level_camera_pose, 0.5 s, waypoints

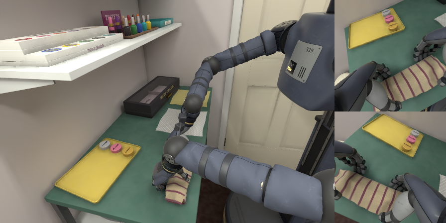R 27 523 539, 24 89 -38, -90 35 27, 74, tips 15 2 124, 21 91 125, 4 91 125, -12 92 121, -27 91 108. L -5 523 427, 40 90 19, 90 -35 -27, 74, tips 15 -2 124, 21 -91 125, 4 -91 125, -12 -92 122, -27 -93 108. Base. Camera 1021, -3 50 87, 100 6 0
R507631385524589462410535527074t500500500i500500500m500500500r500500500l500500500 L499631357540590519590465473074t500500500i500500500m500500500r500500500l500500500 B500500500

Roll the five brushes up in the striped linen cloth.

R507632385525589462411536527074i500499500m500499500r500499501 L499632357542589518589463473074i500501500l500501500 B500500501
